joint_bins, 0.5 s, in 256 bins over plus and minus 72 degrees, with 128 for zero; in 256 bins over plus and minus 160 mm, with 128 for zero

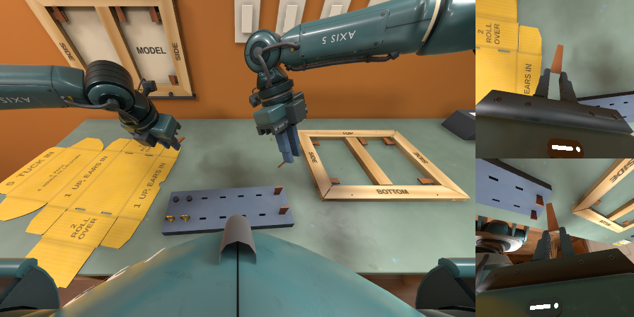R joints 119 19 -113 97 -51 104 25, 362 -123 958, -37 -36 -86, 69 -73 1, 19. L joints 119 53 -115 123 -95 67 57, 445 189 910, 36 -9 -93, -24 -97 0, 19. Torso joints 288. Base. Head 0 47. Camera 109 0 1216, 68 0 -73, 0 -100 0

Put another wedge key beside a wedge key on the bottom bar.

129 160 136 155 96 112 69 1 117 79 132 114 98 132 191 0 128 128 128 128 128 128
